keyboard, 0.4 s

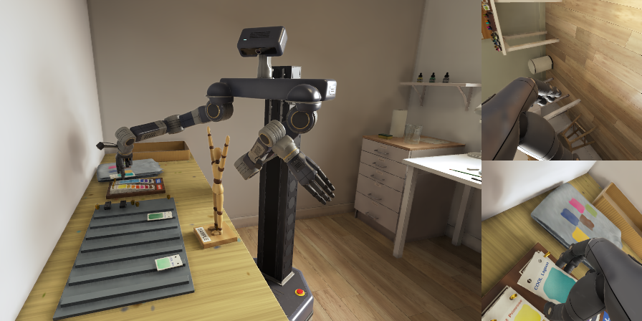R -567 453 1333, -2 100 2, -49 -3 87, 51, tips 15 14 125, 24 80 126, 6 80 126, -10 40 62, -22 39 56. L 255 348 899, 67 65 36, -21 -29 93, 96, tips 15 12 123, 21 -106 124, 4 -106 125, -13 -107 122, -28 -104 102. Base. Camera 533, 0 27 96, 100 -1 0

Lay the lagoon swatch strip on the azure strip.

R> a5 f9 w28 e8 x15 middle 0 -1 -1 ring 0 1 -1 little 1 1 -1
